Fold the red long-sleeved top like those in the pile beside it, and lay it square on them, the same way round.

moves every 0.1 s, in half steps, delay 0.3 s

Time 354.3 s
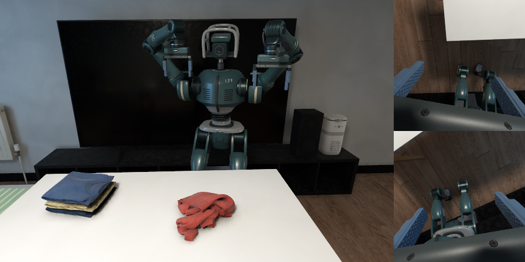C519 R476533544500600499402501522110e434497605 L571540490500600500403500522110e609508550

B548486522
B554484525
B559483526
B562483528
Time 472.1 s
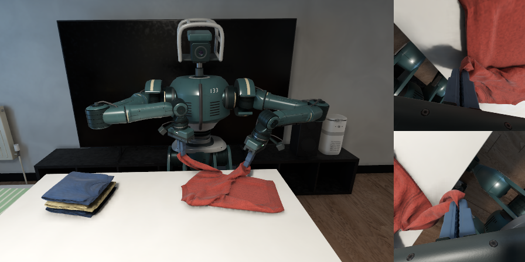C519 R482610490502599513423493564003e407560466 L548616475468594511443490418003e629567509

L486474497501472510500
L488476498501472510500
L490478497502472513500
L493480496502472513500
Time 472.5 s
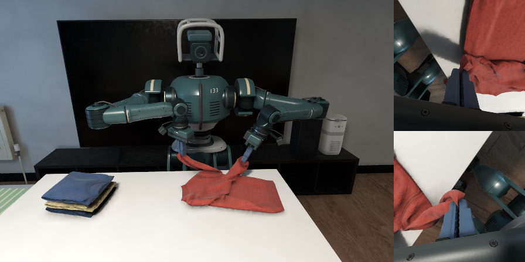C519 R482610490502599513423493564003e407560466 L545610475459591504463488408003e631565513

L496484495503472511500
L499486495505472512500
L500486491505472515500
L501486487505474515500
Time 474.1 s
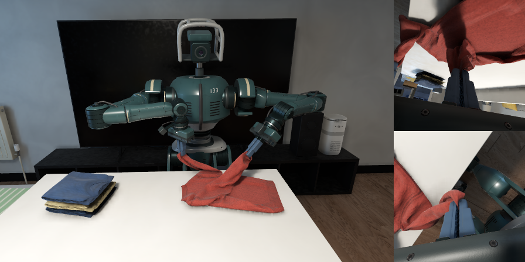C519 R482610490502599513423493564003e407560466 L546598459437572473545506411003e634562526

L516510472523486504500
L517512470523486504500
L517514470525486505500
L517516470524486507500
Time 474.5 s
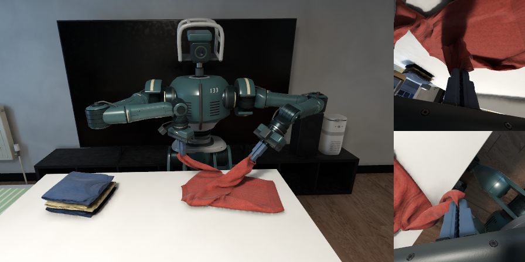C519 R482610490502599513423493564003e407560466 L550600453436574479554524419003e633563521

L516516472522486506500
L515516474523486504500
L513518477523486504500
L512518479521486503500
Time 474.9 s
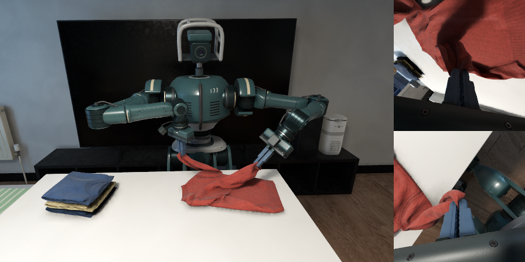C519 R482610490502599513423493564003e407560466 L553603447435574486560540431003e631565515

L512520479522488499500
L512522479522488494500
L509524480520488493500
L508526482518488492500
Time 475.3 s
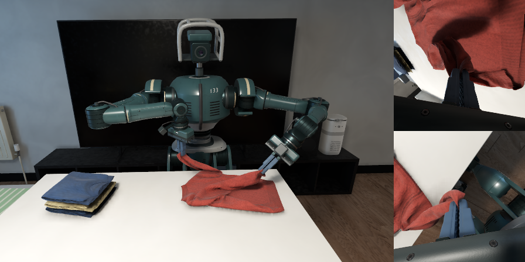C519 R482610490502599513423493564003e407560466 L556607441434575492566552446003e629567510

L509530484519488490500
L509532484521488491500
L508534486520488493500
L507534488518488492500
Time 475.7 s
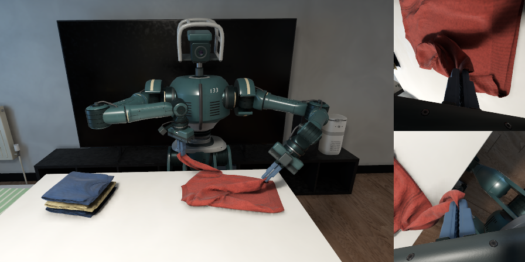C519 R482610490502599513423493564003e407560466 L558613437439579499573556461003e626568503

L503528490516490493500
L501520494512494495500
L502510497
hold
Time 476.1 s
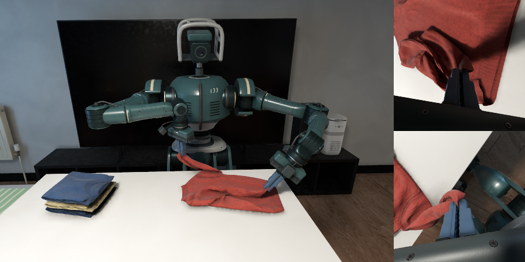C519 R482610490502599513423493564003e407560466 L560620434444582505579556476003e623570498

hold
hold
hold
hold
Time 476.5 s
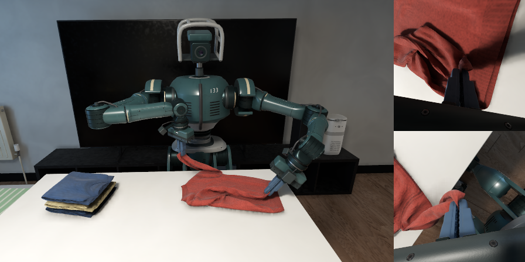C519 R482610490502599513423493564003e407560466 L560622433445583508581556479003e622571497

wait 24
L501502498
L504504498
L507506495502498501500
L510506494
L508506493
L508506493
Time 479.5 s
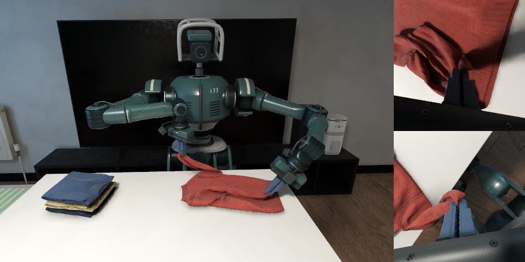C519 R482610490502599513423493564003e407560466 L561623433444583508580556480003e622571497

L507506495
L505504496
L503502499
hold
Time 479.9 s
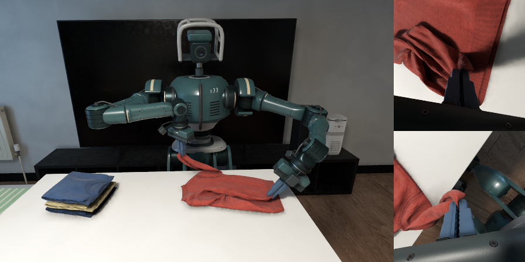C519 R482610490502599513423493564003e407560466 L563624431444583508580556480003e621571496

hold
hold
hold
L500500500500500500517
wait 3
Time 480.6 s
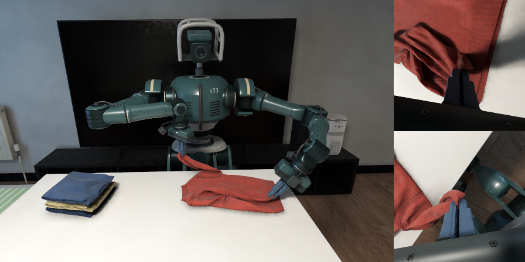C519 R482610490502599513423493564003e407560466 L563624431444583508580556480003e621571496

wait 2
L501498498
R503498499 L505494499
R504496500500502500500 L509488496500500500503
R505494499500504500500 L514482496
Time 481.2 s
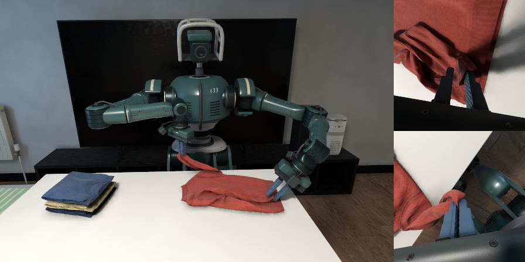C519 R482610490502599513423493564003e407560466 L563624431444583508580556480020e621571496

R507494500500506500500 L514478499
R509492500502506501500 L513478501
R511490501502506501500 L511480501497506498504
R512488500502510501500 L511480501492516493500
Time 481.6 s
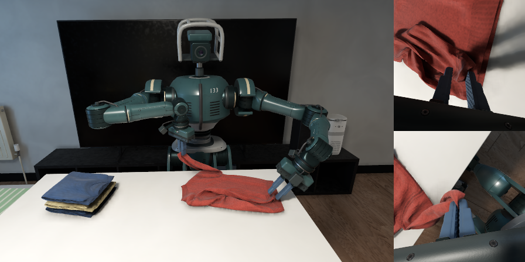C519 R483609489502599513425493565003e409559465 L565621431444583508580556480023e622570497

R512486500502514501500 L510478506487522490500
R513484501502516501500e512482495 L510476510485524489500
R515482502502516501500 L511476513486524488504
R518480501502514504500 L508478514488524489500
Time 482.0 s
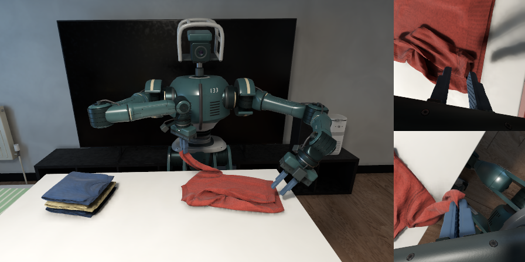C519 R485607490502599514430491571003e411558464 L568616431448585508580553472027e623568497

R518478501502514504500 L506480517487524490503
R518478501502516501500 L506480517485524489500e509482512
R518480501502516501500 L505484519486524488500
R518482501502516501500 L503490518488524489500
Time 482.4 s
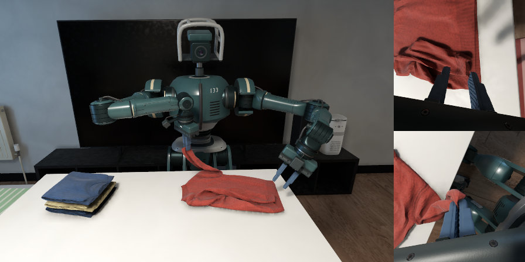C519 R489603490502599516438488578003e415554462 L570611434456590508577542452034e624565499

R521482500501516503500 L503496518489526491504
R521484500502516504500 L502498520489526491500
R518486501503514502500 L501500522492526491500
R516486500503514502500 L499502525494528490500
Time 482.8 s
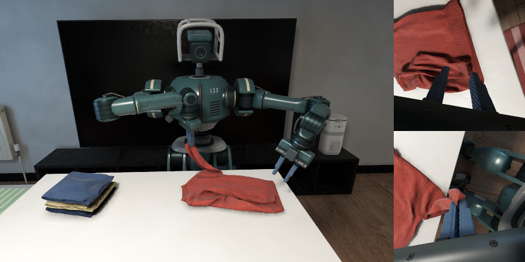C519 R493598490503599517449487585003e420551461 L571608438466594505569529434037e626562501

R516486500503516502500 L499502525493528489500
R519486499503516502500 L499502527492528491500
R519486499505516503500 L499502527493526492504
R519486499504516505500 L498502529494526490500
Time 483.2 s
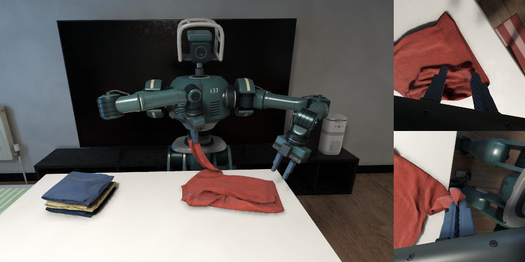C519 R497595490503598519459484590003e423549460 L571608443474596505556520419038e627562503

R519486499502516504500 L498502529493528489505
R522488499503516502500 L498502529492528491500
R523488500503516502500 L497504526493526492500
R524488498502518504500 L497504526494526490500
